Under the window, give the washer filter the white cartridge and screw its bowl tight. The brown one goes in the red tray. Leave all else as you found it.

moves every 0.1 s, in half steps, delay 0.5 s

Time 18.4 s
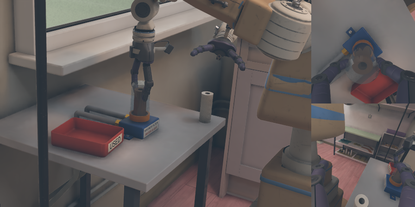C521 R548597607478511403404482520126t500426646i500574647e621578669 L493616582500600500555500417045t500530645i500468646e505530530

hold
Lt500475492i500536487
L500498497500504500500t500499500i500501500
L500498497500508500500t500502500i500498500
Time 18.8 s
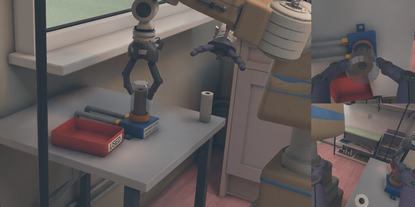C521 R548597607478511403404482520126t500426646i500574647e621578669 L494616582500600500584500446045t500531645i500469646e505533531

L502500496500514500500t500503500i500496500
L502500496500530500500t500503500e504492502
L502498496500550500500i500498500
L502496496501578499500
L502496496500600500500
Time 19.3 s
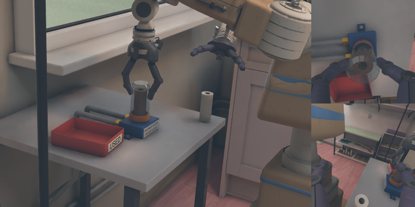C521 R548597607478511403404482520126t500426646i500574647e621578669 L493616582500600500583500444050t500533646i500467646e505532531

L502498496500610500500t500501500i500499500
L503498497500612500500e514478507
L500496497500610500500
L502496496500612500500
